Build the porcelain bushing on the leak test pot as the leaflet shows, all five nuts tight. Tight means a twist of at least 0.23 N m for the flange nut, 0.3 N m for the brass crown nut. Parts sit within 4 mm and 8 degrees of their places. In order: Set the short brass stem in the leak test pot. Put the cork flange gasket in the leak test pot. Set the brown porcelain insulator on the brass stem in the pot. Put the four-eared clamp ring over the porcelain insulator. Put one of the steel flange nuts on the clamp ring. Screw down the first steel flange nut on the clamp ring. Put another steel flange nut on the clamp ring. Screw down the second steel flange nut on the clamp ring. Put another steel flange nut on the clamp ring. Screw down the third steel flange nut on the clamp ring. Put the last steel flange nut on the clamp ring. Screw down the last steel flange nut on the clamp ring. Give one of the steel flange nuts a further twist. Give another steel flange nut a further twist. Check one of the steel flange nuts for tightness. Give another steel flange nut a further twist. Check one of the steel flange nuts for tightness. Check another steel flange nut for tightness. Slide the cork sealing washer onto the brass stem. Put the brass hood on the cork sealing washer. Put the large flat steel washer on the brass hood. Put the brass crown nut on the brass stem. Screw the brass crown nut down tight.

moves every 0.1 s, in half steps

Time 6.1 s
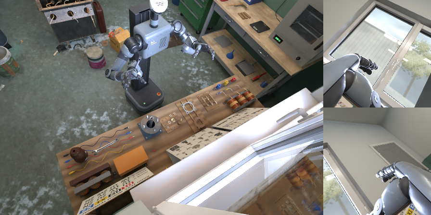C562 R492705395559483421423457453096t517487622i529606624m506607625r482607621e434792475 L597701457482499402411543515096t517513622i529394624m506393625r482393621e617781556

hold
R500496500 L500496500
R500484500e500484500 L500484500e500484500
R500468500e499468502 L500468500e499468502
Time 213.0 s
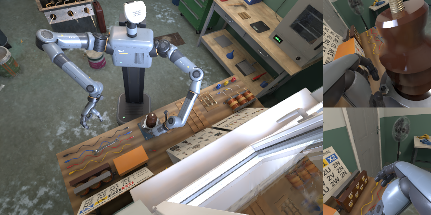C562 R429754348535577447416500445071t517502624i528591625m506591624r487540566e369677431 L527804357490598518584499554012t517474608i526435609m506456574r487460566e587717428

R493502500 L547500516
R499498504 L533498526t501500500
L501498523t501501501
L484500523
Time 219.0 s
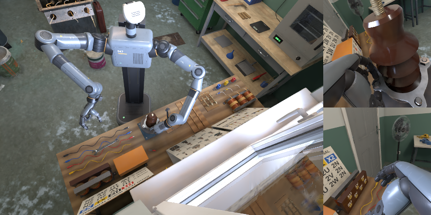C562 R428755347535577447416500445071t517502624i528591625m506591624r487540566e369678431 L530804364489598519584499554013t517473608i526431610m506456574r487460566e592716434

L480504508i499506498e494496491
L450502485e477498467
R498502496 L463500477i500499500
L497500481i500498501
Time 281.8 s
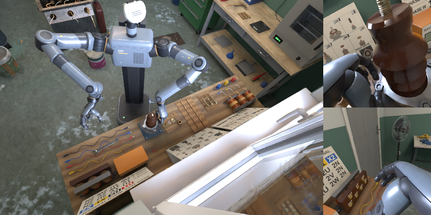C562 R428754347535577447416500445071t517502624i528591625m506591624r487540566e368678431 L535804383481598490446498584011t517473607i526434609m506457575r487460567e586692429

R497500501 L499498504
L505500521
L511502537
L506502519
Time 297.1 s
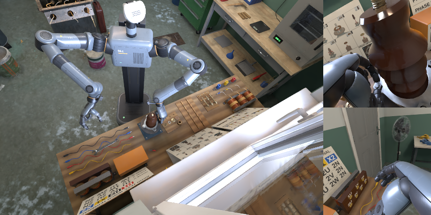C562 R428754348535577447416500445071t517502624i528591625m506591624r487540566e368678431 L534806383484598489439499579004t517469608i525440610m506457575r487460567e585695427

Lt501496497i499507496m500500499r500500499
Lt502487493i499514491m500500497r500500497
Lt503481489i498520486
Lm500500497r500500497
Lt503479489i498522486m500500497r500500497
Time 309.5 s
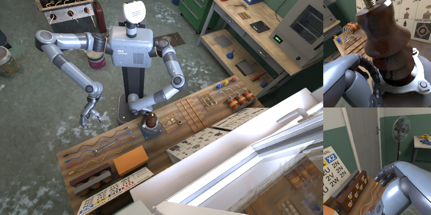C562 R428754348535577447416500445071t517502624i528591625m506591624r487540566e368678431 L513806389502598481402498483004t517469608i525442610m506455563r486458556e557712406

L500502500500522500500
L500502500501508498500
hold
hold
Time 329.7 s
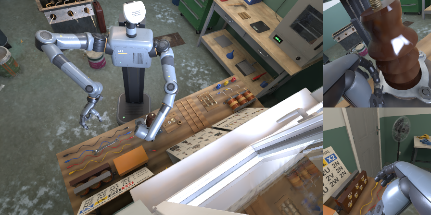C562 R428754348535577447416500445071t517502624i528591625m506591624r487540566e368679431 L506806368519598505534498406004t519469607i525441609m506455564r487458557e547730406

L502504501500514500500
L502504501500524500500
L502504501500518500500
hold
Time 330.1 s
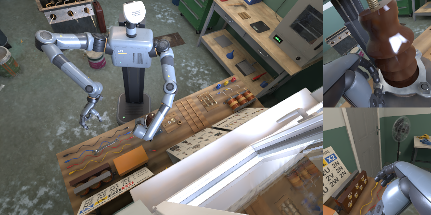C562 R428754348535577447416500445071t517502624i528591625m506591624r487540566e368679432 L506806368519598503525498403004t519469608i525441609m506455564r487458557e546729406

hold
L501500498500500500500
hold
hold
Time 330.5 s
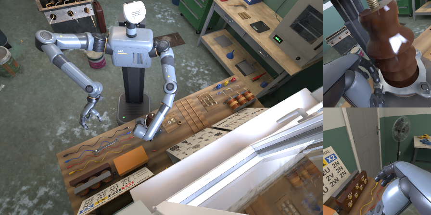C562 R428754348535577447416500445071t517502624i528591625m506591624r487540566e368679432 L506806368519598503525498403004t519469608i525441610m506455564r487458557e546729406

hold
L500500500500500500500
hold
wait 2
Lt500480489i498520485r500499499
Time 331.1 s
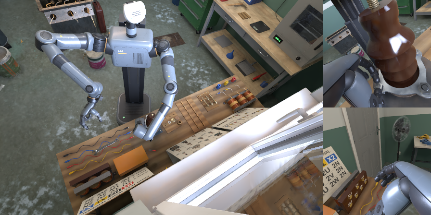C562 R428754348535577447416500445071t517502624i528591625m506591624r487540566e368679432 L506806368519598503526498404004t519469608i525441610m506455564r487458557e547729406

L500502500502498501500t500490495i499510494
L500504500502494501500t500501500i500501500r500501500
L500504500500492500500i500499500r500501501
L501504498500490500500t500502500i500498500
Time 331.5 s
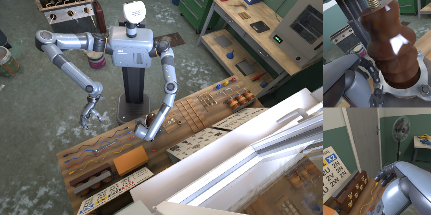C562 R428754348535577447416500445071t517502624i528591625m506591624r487540566e368679431 L506806368518598504531498405005t519470607i525441609m506455564r487458557e547730406

L501504498500488500500t500503500i500497500
L501502498500490500500t500504500i500496500
L500500500t500504500i501493500m500501504r500501504
Lt499501501i501495500m500500506r500501505
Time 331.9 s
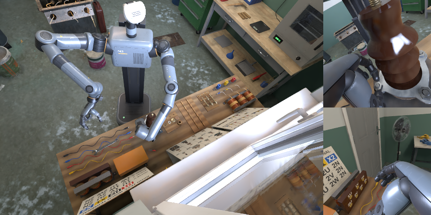C562 R428755347535577447416500445071t517502624i528591625m506591624r487540566e368679432 L506806368518598505537498407012t519474607i526435609m506456566r487459559e548730406

Li500498500m500500506r500501506
Lt499499500m500500506r500501505
Lm500500505r500500504
hold
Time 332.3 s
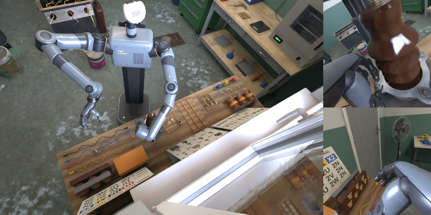C562 R428754347535577447416500445071t517502624i528591625m506591624r487540566e368679432 L506806368518598505536498407011t518473608i526434609m506456573r487460566e548730406

L500498500500498500500m500500502
L498484496500496500500r500500501
L495472489500490500500
L496476481500480500500
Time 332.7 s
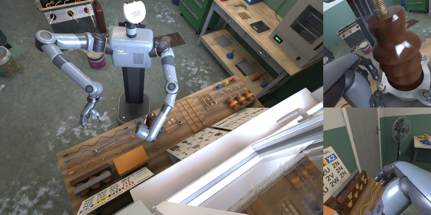C562 R428754348535577447416500445071t517502624i528591625m506591624r487540566e368679432 L506802366518598506542498409011t518473607i526434609m506456574r487460567e548729406

L500486476500468500500
L504492473500464500500
L508496474500464500500
L510496478500462500500
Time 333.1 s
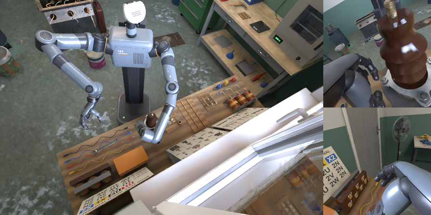C562 R428754347535577447416500445071t517502624i528591625m506591624r487540566e368679432 L506801360516598511564499424011t518473607i526434609m506456575r487460567e549730406

L513496482500462500500
L519496484500464500500
L520498485499464502500
L522500489499462502500
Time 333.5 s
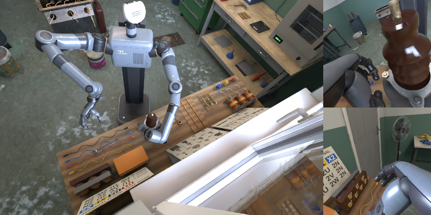C562 R428754347535577447416500445071t517502624i528591625m506591624r487540566e368679432 L510800357512598515583499445011t518473607i526434609m506456575r487460567e554730408

L524500490500462500500
L524498490500464500500
L525500493499464502500
L526500494499464502500
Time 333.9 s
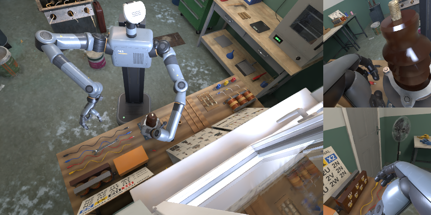C562 R428754347535577447416500445071t517502624i528591625m506591624r487540566e368679432 L515800355507598518595499470011t518473607i526434609m506456575r487460567e563731412

L526500494500464500500
L525500496500464500500
L524502500500462500500
L523502502499462502500
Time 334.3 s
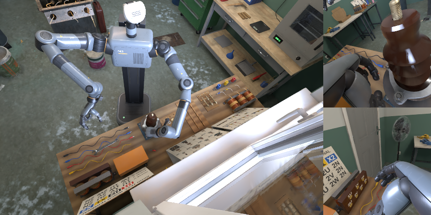C562 R428754347535577447416500445071t517502624i528591625m506591624r487540566e368679432 L521800354502598519600498498011t518473607i526434609m506456575r487460567e573731418

L524502504499464502500
L523504509502464501500
L521504512502464501500
L520506516500462500500
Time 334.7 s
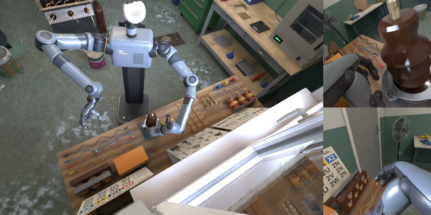C562 R428754347535577447416500445071t517502624i528591625m506591624r487540566e368679432 L525801356496598519597499526011t518473607i526434609m506456575r487460567e582730425

L520508521499464502500
L517506521499468502500
L513504516500476500500
L506502509500486500500
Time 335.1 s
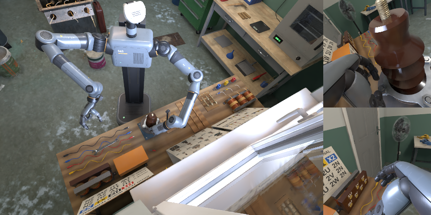C562 R428754348535577447416500445071t517502624i528591625m506591624r487540566e368679432 L529802360492598517589499546011t518473607i526434609m506456575r487460567e590728434

L500502503
hold
hold
L499508502500498500500
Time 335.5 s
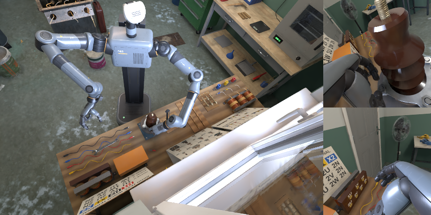C562 R428755347535577447416500445071t517502624i528591625m506591624r487540566e368679432 L528803360492598517588499547011t518473607i526434609m506456575r487460567e590728435

L499514504500496500500
L499516504500496500500
L498514503500496500500
L499510502
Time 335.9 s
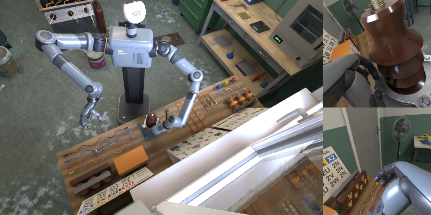C562 R428754348535577447416500445071t517502624i528591625m506591624r487540566e368679432 L528806361491598517587499549011t518473607i526434609m506456575r487460567e590729435

hold
hold
Lt500498500i500503499
Lt499495500i499506499
hold
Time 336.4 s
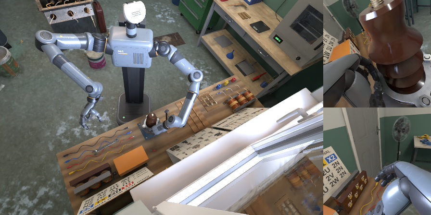C562 R428754348535577447416500445071t517502624i528591625m506591624r487540566e368679432 L528806361491598517587499549008t518471608i525437609m506456575r487460567e590729435

Li500505500
Lt500503500i499504500
Lt501495497i499506497m500500499r500500499
Lt502486493i499513492m500500497r500500497
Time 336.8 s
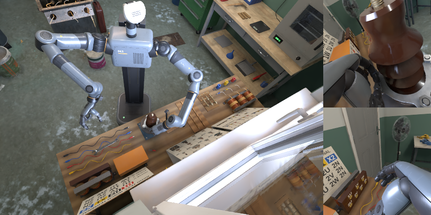C562 R428754348535577447416500445071t517502624i528591625m506591624r487540566e368679432 L528806361491598517587499549005t517470607i525441609m506456574r487460567e590729435

Lt503481491i499516488
Lt502486493i499514491m500500497r500500497
Lt503483492i499517490m500500497r500500497
Lm500500497r500500497
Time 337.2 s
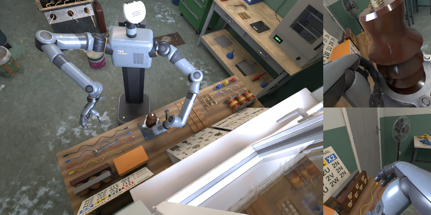C562 R428754348535577447416500445071t517502624i528591625m506591624r487540566e368679432 L528806361491598517587499549004t517469607i525441609m506456570r487459563e590729435

Li499517489m500500497r500500497
Lt503480490i498519487m500500497r500500497
L500502500500502500500t503479489i498520486m500500497
L500502500500514500500t504478488i499522485m500500497r500499497
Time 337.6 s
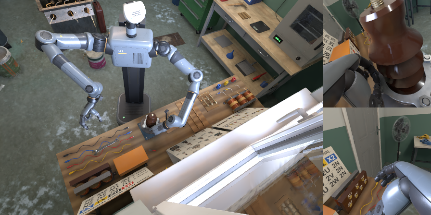C562 R428754348535577447416500445071t517502624i528591625m506591624r487540566e368679432 L528806361491598517587499549004t517469607i525441609m506456567r487459559e590729435

L500502500502528501500m500500497
L498502499502534501500m500499498
L498502499500532500500r500499499
L500502500498520499500
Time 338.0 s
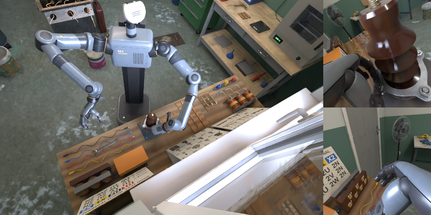C562 R428754348535577447416500445071t517502624i528591625m506591624r487540566e368679431 L528806361495598519596500528004t518469608i525442610m506455564r487458557e586731431

hold
hold
L500502500501516498500
L500502500501532498500
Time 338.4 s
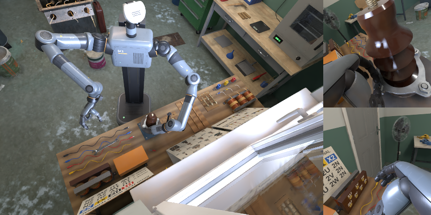C562 R428754348535577447416500445071t517502624i528591625m506591624r487540566e368679431 L528806361497598519598499521004t517469608i525442610m506455564r486458556e585732429

L500504500500538500500
L500502500500534500500
L500502500500522500500
hold
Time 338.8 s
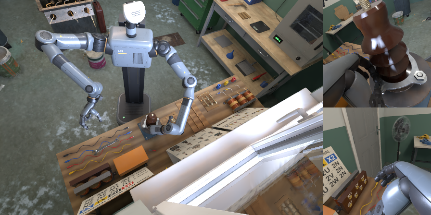C562 R428754348535577447416500445071t517502624i528591625m506591624r487540566e368679432 L527806361501598519600499498004t518469608i525442610m506455564r486458556e580733424

hold
L502502501500498500500t502483491i499517489
L502502501500494500500t501494498i500506497
L503504500500494500500t500501500i500499500
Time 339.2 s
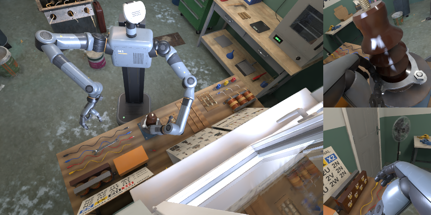C562 R428754348535577447416500445071t517502624i528591625m506591624r487540566e368679431 L527806361501598519600499499004t518469608i525442610m506455564r486458556e580732424

L503504500500494500500t500502500
L500502500500494500500t500503500i500498500
L500502500500494500500t500503500i500498500
Lt500506501i501493500m500500502r500501502
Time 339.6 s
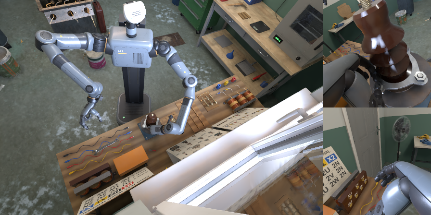C562 R428754348535577447416500445071t517502624i528591625m506591624r487540566e368679431 L528806361500598519600499503008t518471608i525439610m506455564r486458556e581733425

Lt500503500i501493499m500501505r500501505
Lt500501500m500502507r500502506
Li500499500m500501507r500501506
Lt500499500i500501500m500500506r500501505
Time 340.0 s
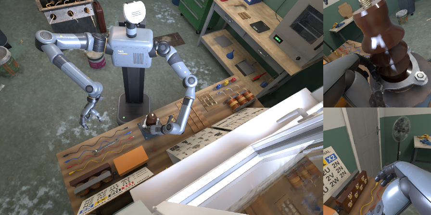C562 R428754348535577447416500445071t517502624i528591625m506591624r487540566e368679431 L528806361500598519600499504013t518474608i526433609m506457571r487460563e581733425

Li500502500
Lr500500502
L500498500500492500500m500500501
L500498500500482500500r500500501
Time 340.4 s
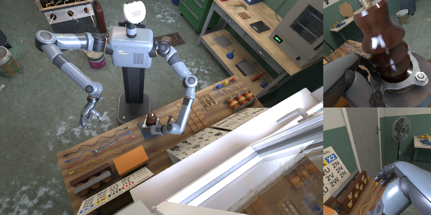C562 R428754347535577447416500445071t517502624i528591625m506591624r487540566e368679432 L528806361500598519600499506012t518473608i526434609m506456574r487460566e581732426

L502500501500474500500
L502500501500468500500
L503498500500466500500
L502498501500466500500
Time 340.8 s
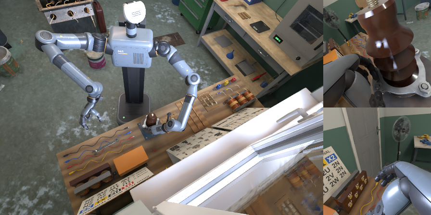C562 R428754348535577447416500445071t517502624i528591625m506591624r487540566e368679432 L528806361496598519596499528011t518473608i526434609m506456575r487460567e586731430

L502498501500466500500
L502500501499466502500
L502500501499466502500
L502498501500466500500
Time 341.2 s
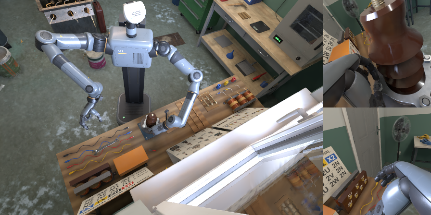C562 R428754348535577447416500445071t517502624i528591625m506591624r487540566e368679432 L528806361490598517585499552011t518473608i526434609m506456575r487460567e591729436

L502500501500466500500
L502500501500466500500
L500500503500466500500
L500498503500466500500
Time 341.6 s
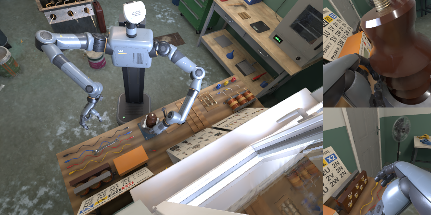C562 R428754347535577447416500445071t517502624i528591625m506591624r487540566e368679432 L528806361487598514569499572011t518473608i526434609m506456575r487460567e594725439

L502500501500466500500
L503498500498468499500
L502500501500472500500
L500498500500478500500
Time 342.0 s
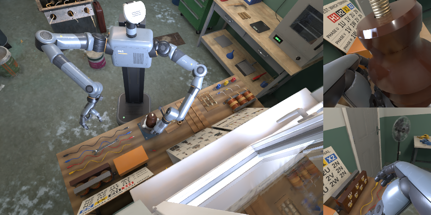C562 R428754348535577447416500445071t517502624i528591625m506591624r487540566e368679431 L529806361484598510550499587011t518473608i526434609m506456575r487460567e595719440

L499500502500488500500
hold
L500500500
hold
hold
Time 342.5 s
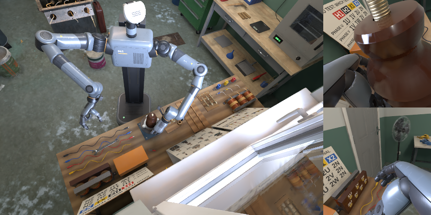C562 R428754348535577447416500445071t517502624i528591625m506591624r487540566e368679431 L528806361483598509545499589011t518473608i526434609m506456575r487460567e595718439

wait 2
Lt500497500i500503500
L502502501t500495500i500505500
hold
L500500500i500505500
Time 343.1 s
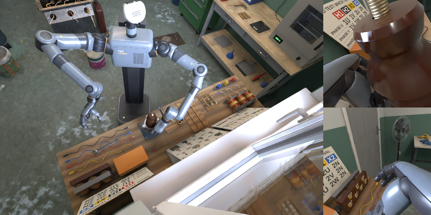C562 R428754348535577447416500445071t517502624i528591625m506591624r487540566e368679432 L529806361483598509545499589005t518469608i525439609m506456575r487460567e595718439

Lt500503500i500505500
Li500505500
Lt501494496i500506496m500500499r500500499
Lt502485493i499513491m500500497r500500497
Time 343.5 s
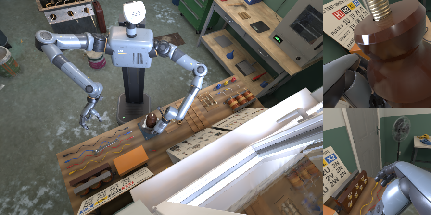C562 R428755347535577447416500445071t517502624i528591625m506591624r487540566e368679432 L528806361483598510545499589004t518470607i525442609m506456574r487460566e595718439

Lt503479490i499517487
Lm500500497r500500497
Lt503478489i498521486m500500497r500500497
Lm500500497r500500497
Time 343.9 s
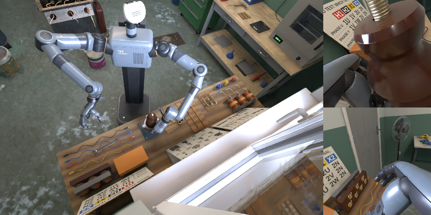C562 R428754348535577447416500445071t517502624i528591625m506591624r487540566e368679432 L528806361483598510545499589004t518469608i525442609m506456570r487460562e595718439

Li498521485m500500497r500500497
Lm500500497r500500497
hold
L502502501500502500500m500500497r500499498
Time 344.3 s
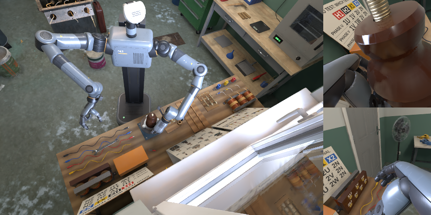C562 R428754348535577447416500445071t517502624i528591625m506591624r487540566e368679432 L528806361483598509546499589004t518469608i525442610m506456567r487460559e595718439

L500502500501514498500
L500502500501528498500
L500502500500534500500m500499498r500499499
L500502500501532503500
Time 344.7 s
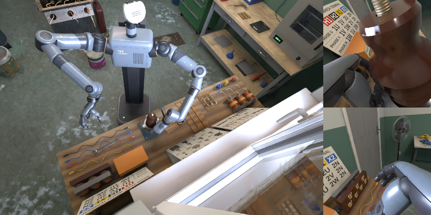C562 R428754348535577447416500445071t517502624i528591625m506591624r487540566e368679432 L528806361486598513562498578004t518469608i525442610m506456564r487459557e595722439

L500502500499520502500
L500502500500508500500r500499499
hold
hold
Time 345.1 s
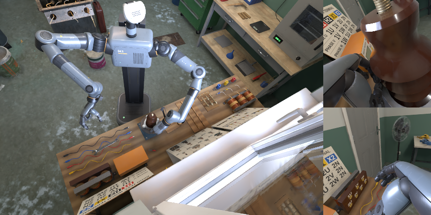C562 R428754348535577447416500445071t517502624i528591625m506591624r487540566e368679432 L528806361487598514567498575004t518469608i525442610m506455563r486457556e594724439

L500502500500518500500
L498502499500534500500
L498502499499538502500
L498502499499536502500
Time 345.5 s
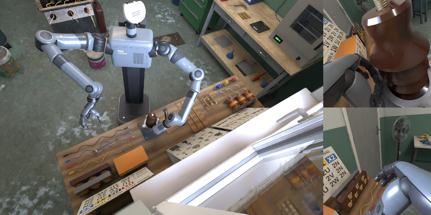C562 R428754348535577447416500445071t517502624i528591625m506591624r487540566e368679431 L528806361489598516581499558004t518469608i525442610m506455563r486457556e592727437

L500502500500524500500
L500502500500510500500
hold
hold
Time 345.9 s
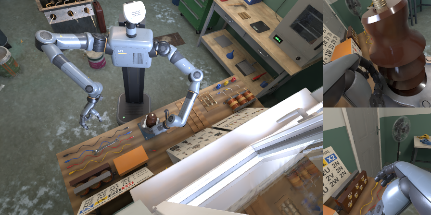C562 R428754348535577447416500445071t517502624i528591625m506591624r487540566e368679431 L528806361491598517585499553004t519469608i525442610m506455563r486457556e591729436

L500502500500518500500
L500502497500532500500
L500502497500524500500
hold
